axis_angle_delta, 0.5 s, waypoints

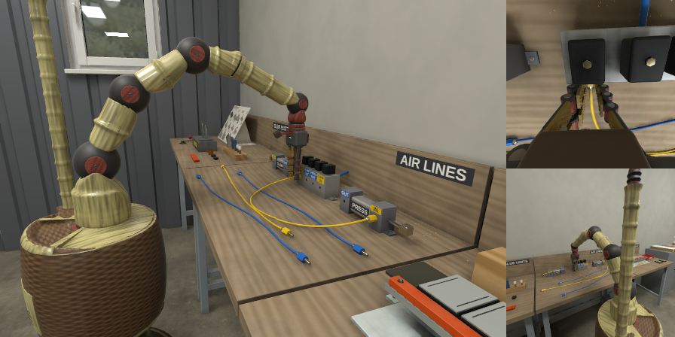R 694 -215 48, 0 0 -100, -39 -92 -1, 17. Base. Camera -179 -942 365, 64 72 -25, 75 -67 0

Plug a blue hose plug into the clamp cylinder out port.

position: -0.1 0.0 0.1; rotation: -0.30 0.66 -0.69 0.2; gripper: 3.0
